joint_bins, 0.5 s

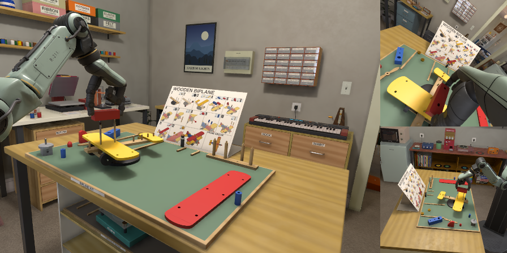R joints 39 9 125 -17 -106 25, 425 -326 195, -1 9 -100, 31 -95 -9, 53, tips 19 8 148, 19 107 150, 8 54 75, -14 52 67. Torso joints 755. Base. Camera -401 -254 332, 89 -41 -22, -41 -91 5

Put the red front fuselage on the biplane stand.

129 122 128 131 137 131 83 128 128 128 128 128 128 128 128 128 128 128 128 128 128 128 128
